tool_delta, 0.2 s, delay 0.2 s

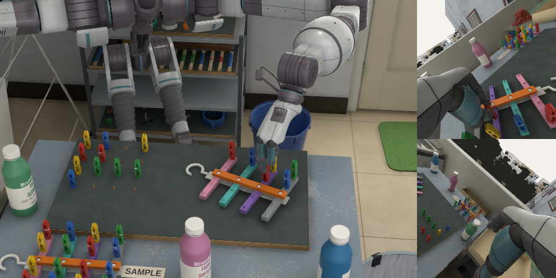R -567 877 1442, 0 100 0, 25 0 -97, 119, tips 21 -14 152, 30 130 154, 6 130 155. L 138 1139 1317, -7 100 -7, 36 9 93, 0, tips 21 -45 152, 25 -70 155, 8 -55 79. Camera 1240, -1 63 78, 100 1 0

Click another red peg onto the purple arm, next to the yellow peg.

R500500500 L498499499502502502500t505467485i506536482m500500500
